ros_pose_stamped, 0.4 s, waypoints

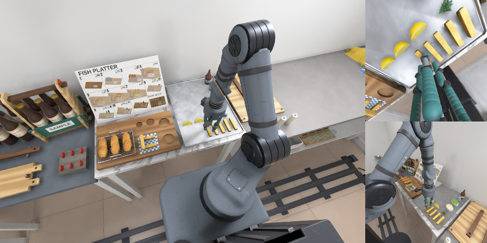R 410 -117 45, 0 0 -100, 1 -100 0, 35. Base. Camera 7 150 802, 53 -15 -84, -27 -96 0
pose: {position: {x: 0.4103, y: -0.1174, z: 0.0446}, orientation: {x: 1.000, y: 0.004, z: 0.000, w: 0.001}}
gripper: {position: 0.0348}
base: {forward: 0.0000, left: 0.0000, turn_left: 0.000}

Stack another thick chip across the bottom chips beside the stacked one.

pose: {position: {x: 0.4101, y: -0.1185, z: 0.0216}, orientation: {x: 1.000, y: 0.004, z: -0.002, w: 0.001}}
